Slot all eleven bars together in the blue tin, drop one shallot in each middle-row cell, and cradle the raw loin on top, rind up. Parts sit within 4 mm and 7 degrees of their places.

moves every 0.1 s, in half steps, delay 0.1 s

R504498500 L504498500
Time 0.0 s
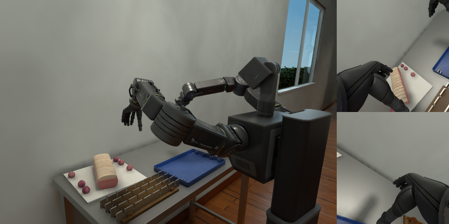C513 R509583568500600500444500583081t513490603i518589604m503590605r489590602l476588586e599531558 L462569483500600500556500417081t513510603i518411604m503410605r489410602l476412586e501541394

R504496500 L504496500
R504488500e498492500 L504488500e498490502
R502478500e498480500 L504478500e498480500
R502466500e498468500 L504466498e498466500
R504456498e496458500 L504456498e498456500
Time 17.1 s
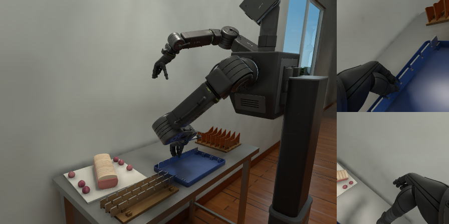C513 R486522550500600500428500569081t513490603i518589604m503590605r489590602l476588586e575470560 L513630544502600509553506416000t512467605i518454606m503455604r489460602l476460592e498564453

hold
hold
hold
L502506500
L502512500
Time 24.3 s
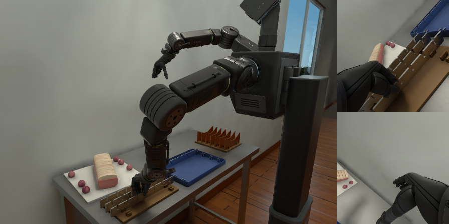C513 R486522550500600500428500569081t513490603i518589604m503590605r489590602l476588586e575470560 L473630456493599508559510420001t513468605i518454606m503456606r489458602l477457592e494527390

L502430502t501488496i499507498m500504499r501502499l500503500
L502428502r501503499
L504438502
L504460500t500489496i500508497r500501499
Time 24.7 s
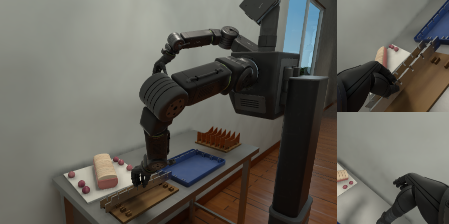C513 R486522550500600500428500569081t513490603i518589604m503590605r489590602l476588586e575470560 L473620456493599508559510420000t513467605i517453606m503457606r489460602l476460592e495519387

hold
L502494500
hold
hold
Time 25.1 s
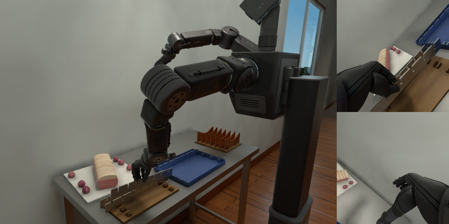C513 R486522550500600500428500569081t513490603i518589604m503590605r489590602l476588586e575470560 L473616456493599508559510420000t513467605i518454606m503457606r489459602l477460592e496517387

hold
L516498521
L530498544
L549498576
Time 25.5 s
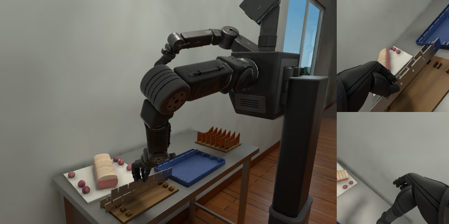C513 R486522550500600500428500569081t513490603i518589604m503590605r489590602l476588586e575470560 L474616458493599508559511420000t513467605i518454606m503457606r489459602l477460592e495519387

L563498597502500498500
L572498612502502498500
L576496616502502496500
L576496618502504496500e480580568
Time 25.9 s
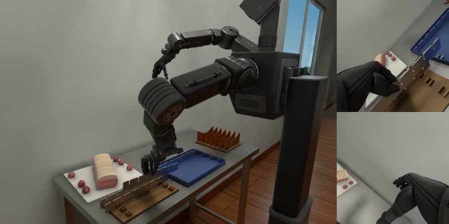C513 R486522550500600500428500569081t513490603i518589604m503590605r489590602l476588586e575470560 L484616474494599509559511420000t513467605i518454606m503457606r489459602l477460592e493530394

L576496618
L576498618504504496500
L576498618
L576498618504504496500
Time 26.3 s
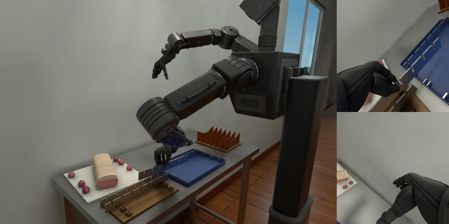C513 R486522550500600500428500569081t513490603i518589604m503590605r489590602l476588586e575470560 L497616494497599510558510419000t513467605i518454606m503457606r489459602l477460592e490545408

L576496618t499489496r501500500e505576606
L574498618504502498500e512570613
L574500618504502498500e518564617
L574506616504502498500e528560616
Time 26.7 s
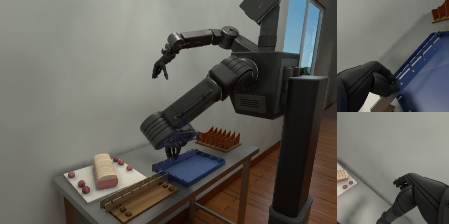C513 R486522550500600500428500569081t513490603i518589604m503590605r489590602l476588586e575470560 L509616515499599511557510418000t513467605i518454606m503457606r490459602l477460592e492558427

L572512608e536554611
L558522585e536542589
L539526559
L523520530
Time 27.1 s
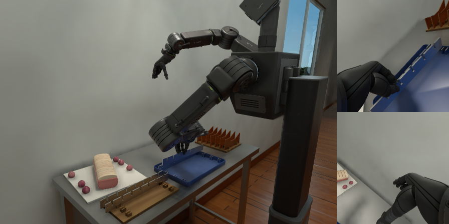C513 R486522550500600500428500569081t513490603i518589604m503590605r489590602l476588586e575470560 L520619532500599512556510418000t513467605i518454606m503457606r490458602l477460592e498566443

L511510511
hold
hold
hold
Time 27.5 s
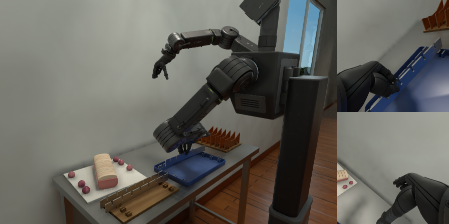C513 R486522550500600500428500569081t513490603i518589604m503590605r489590602l476588586e575470560 L522621535500599513556511418000t513467605i518454606m503457606r490459602l477460592e499567444

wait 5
Lm501503498r499500500
hold
L502500500
L502506500
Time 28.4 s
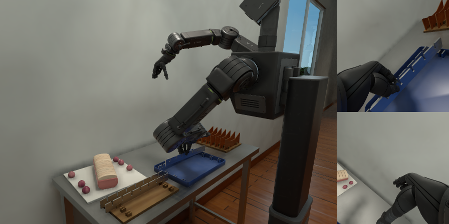C513 R486522550500600500428500569081t513490603i518589604m503590605r489590602l476588586e575470560 L522622535500599513556511418000t513467605i518454606m503457605r489458602l477460592e499567444

L502512500498498500500r501502499
L502516500
L502520498
L502524498r500501500
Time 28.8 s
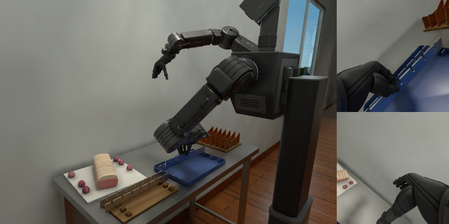C513 R486522550500600500428500569081t513490603i518589604m503590605r489590602l476588586e575470560 L522624535500599512557510418000t513467605i518454606m504457605r490459602l477460592e500568445

L504524500
L506516503
L506508503
L504506502502500498500
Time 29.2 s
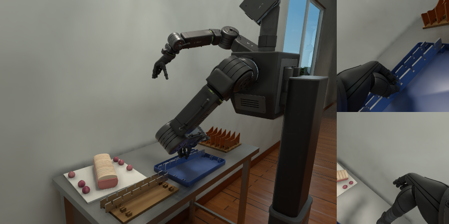C513 R486522550500600500428500569081t513490603i518589604m503590605r489590602l476588586e575470560 L522628535500599512557510418000t513467605i518454606m504457605r489459602l477460592e502569445

L502508500504500496500
L500512496505500494500
L500510496507500493500
hold
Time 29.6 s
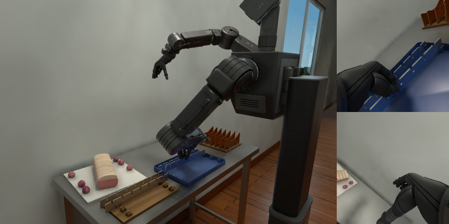C513 R486522550500600500428500569081t513490603i518589604m503590605r489590602l476588586e575470560 L522629535502599514557510419000t513468605i518454606m504457605r489459602l477460592e502569444

hold
hold
hold
hold
L500506500
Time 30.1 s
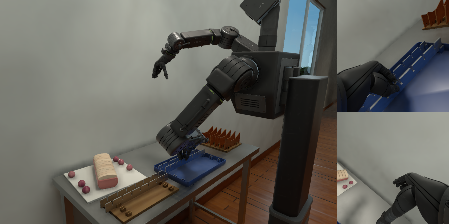C513 R486522550500600500428500569081t513490603i518589604m503590605r489590602l476588586e575470560 L522630535504599516557511419000t513468605i518454606m504457605r489459602l477460592e502569443

L500514500498500498500m500502499
L500520500
L502518500498500498500
L502512500
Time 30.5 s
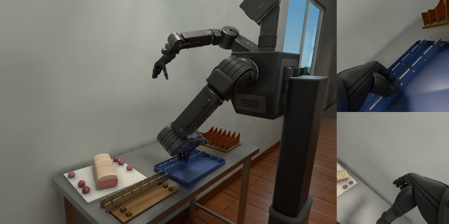C513 R486522550500600500428500569081t513490603i518589604m503590605r489590602l476588586e575470560 L522633535505599514557509419000t513467605i518454606m503456605r489459602l477460592e503570443

L502506500t500491497i499505498m500502499
L502502498t500497499i500502500m500501500
Lt500501500i500499500m500499500r500499500l500499500
Lt500502500i500499500m500498500r500498500l500498500
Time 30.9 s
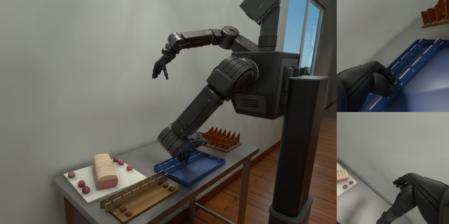C513 R486522550500600500428500569081t513490603i518589604m503590605r489590602l476588586e575470560 L522634535505599514557509419001t513468605i518453606m503456606r489459602l477460592e503570444

Lt500502500i500498500m500498500r500497500l500497500
Lt500502500i500497500m500497500r500497500l500497500
Lt500505500i500495500m500493500r500493500l500492501
Lt500505500i500494500m500492500r500490500l500489500
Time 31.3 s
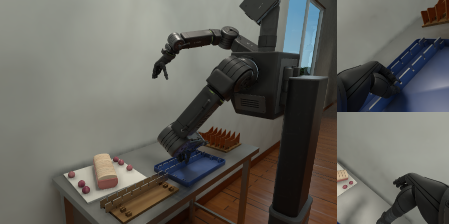C513 R486522550500600500428500569081t513490603i518589604m503590605r489590602l476588586e575470560 L522634535505599514558509419007t513471605i518450606m503452605r489455602l477456592e503570444

Lr500492500l500490500
Lr500494500
Ll500495499
Lr500499500
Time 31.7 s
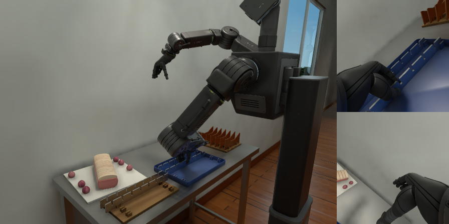C513 R486522550500600500428500569081t513490603i518589604m503590605r489590602l476588586e575470560 L522634535505599514558509419016t513475605i518446606m503446606r489446602l477446592e503570443

hold
Ll500499500
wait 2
L497480492e486488497
L488462483
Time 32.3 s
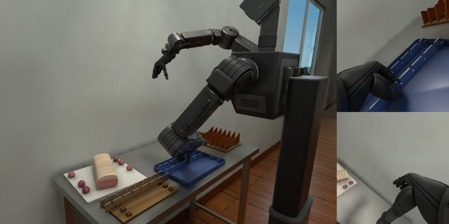C513 R486522550500600500428500569081t513490603i518589604m503590605r489590602l476588586e575470560 L522633535505599514558509419017t513475605i518446606m503446606r489446602l477444592e503570443

L470450458
L452452434498500502500
L436462413
L429474402498498504500e458442409
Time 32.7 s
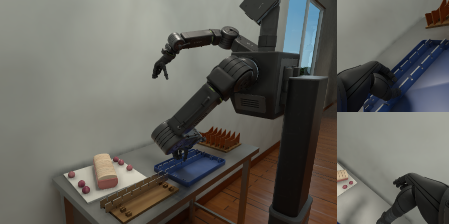C513 R486522550500600500428500569081t513490603i518589604m503590605r489590602l476588586e575470560 L514625526504599514558509419017t513475605i518446606m503446606r489446602l477444592e496564433

L427486398496498504500
L427492398496498504500
L427494398496498504500
L427496398497498506500
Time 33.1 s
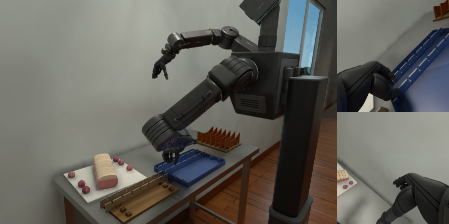C513 R486522550500600500428500569081t513490603i518589604m503590605r489590602l476588586e575470560 L501624508501599512558509419017t513475605i518446606m503446606r489446602l477444592e491553417

L427496398497498506500
L425496398497498506500
L425496398497498506500
L425496398497500506500e501430442
